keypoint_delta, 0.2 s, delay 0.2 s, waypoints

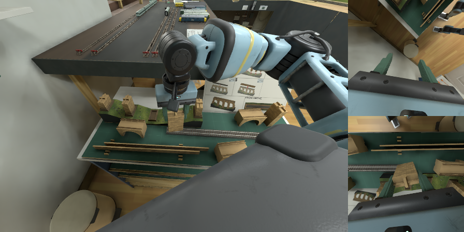R 5 312 262, 0 100 0, -99 0 -16, 56. L -444 154 232, -1 100 0, 42 1 -91, 70. Base. Head -26 50. Camera 475, 0 77 64, 100 0 0

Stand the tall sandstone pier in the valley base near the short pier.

R500491522486499518514499482 L499498501503500499502501499 B500500500 E501500
